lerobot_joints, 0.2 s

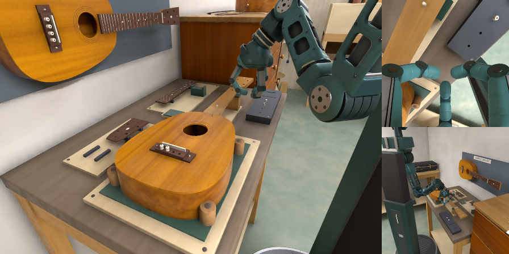R joints 98 10 120 35 -104 137, 95 -358 91, 0 1 -100, -79 61 0, 20, tips 0 -18 136, 16 9 137, -16 9 137. Torso joints 745. Base. Camera 457 192 343, -25 -83 -50, -95 30 -2
{"j1.pos": 97.6, "j2.pos": 10.3, "j3.pos": 119.5, "j4.pos": 35.3, "j5.pos": -104.4, "j6.pos": 137.0, "grip.pos": 13, "thumb_x.pos": 0.0, "thumb_y.pos": -18.1, "thumb_z.pos": 136.3, "index_x.pos": 15.7, "index_y.pos": 9.1, "index_z.pos": 136.5, "middle_x.pos": -15.6, "middle_y.pos": 9.0, "middle_z.pos": 136.7, "t1.pos": 744.6, "forward.pos": 0.0, "left.pos": 0.0, "turn_left.pos": 0.0}

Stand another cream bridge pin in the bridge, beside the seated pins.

{"j1.pos": 103.0, "j2.pos": 12.6, "j3.pos": 112.9, "j4.pos": 32.9, "j5.pos": -99.3, "j6.pos": 135.9, "grip.pos": 13, "thumb_x.pos": 0.0, "thumb_y.pos": -18.0, "thumb_z.pos": 136.4, "index_x.pos": 15.8, "index_y.pos": 8.7, "index_z.pos": 136.6, "middle_x.pos": -15.7, "middle_y.pos": 8.7, "middle_z.pos": 136.8, "t1.pos": 744.6, "forward.pos": -0.1, "left.pos": 0.0, "turn_left.pos": 0.0}
